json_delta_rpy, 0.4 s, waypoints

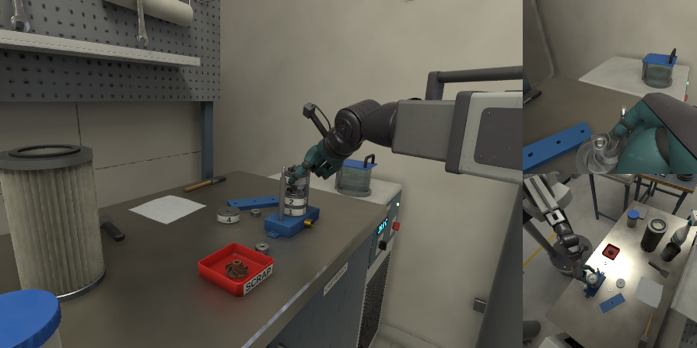R 729 -248 128, 61 19 -77, 29 -96 -1, 28, tips 15 11 123, 15 77 123, 7 33 70, -8 29 64, -17 31 56. Base. Camera 330 340 319, 64 -72 -26, -74 -67 4

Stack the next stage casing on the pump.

{"arm": {"position": {"x": 0.2, "y": -0.3, "z": -24.7}, "rotation": {"roll": 0.0, "pitch": 0.1, "yaw": 0.0}, "grip": 0.14, "thumb": {"thumb_x": 1.5, "thumb_y": 15.7, "thumb_z": -2.6}, "index": {"index_x": 2.0, "index_y": -15.7, "index_z": -1.0}, "middle": {"middle_x": 0.0, "middle_y": -0.1, "middle_z": 0.4}, "ring": {"ring_x": -0.4, "ring_y": -0.5, "ring_z": -0.6}, "little": {"little_x": 0.6, "little_y": 0.3, "little_z": 1.1}}, "base": {"forward": -0.2, "left": 0.0, "turn_left": 0.0}}
